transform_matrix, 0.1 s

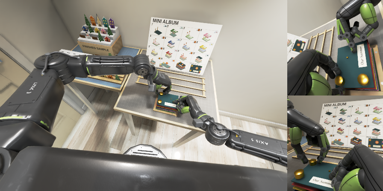R 378 -135 64, 38 65 -66, 91 -17 37, 0, tips 21 44 80, 17 48 125, 6 44 74, -10 40 66, -22 39 60. L 432 -63 73, 0 1 -100, -28 96 0, 24, tips 16 -27 125, 24 -67 126, 6 -66 125, -10 -40 62, -22 -40 55. Base. Head 5 57. Camera 91 5 548, 55 5 -83, 9 -100 0
right matrix: -0.129 0.914 0.384 0.378 0.741 -0.168 0.650 -0.135 0.659 0.368 -0.656 0.064; gripper: 0.000; thumb: 0.021 0.044 0.080; index: 0.017 0.048 0.125; middle: 0.006 0.044 0.074; ring: -0.010 0.040 0.066; little: -0.022 0.039 0.060
left matrix: -0.959 -0.285 0.003 0.432 -0.285 0.959 0.005 -0.063 -0.005 0.004 -1.000 0.073; gripper: 0.024; thumb: 0.016 -0.027 0.125; index: 0.024 -0.067 0.126; middle: 0.006 -0.066 0.125; ring: -0.010 -0.040 0.062; little: -0.022 -0.040 0.055
base: 0.000 0.000 0.000
head: 0.086 0.987

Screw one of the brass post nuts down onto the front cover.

right matrix: -0.124 0.916 0.381 0.378 0.743 -0.168 0.647 -0.135 0.657 0.363 -0.660 0.061; index: 0.016 0.047 0.124
left matrix: -0.817 -0.577 0.001 0.433 -0.577 0.817 0.004 -0.064 -0.003 0.002 -1.000 0.073; thumb: 0.016 -0.028 0.124; index: 0.024 -0.066 0.125; ring: -0.010 -0.040 0.064; little: -0.021 -0.040 0.056
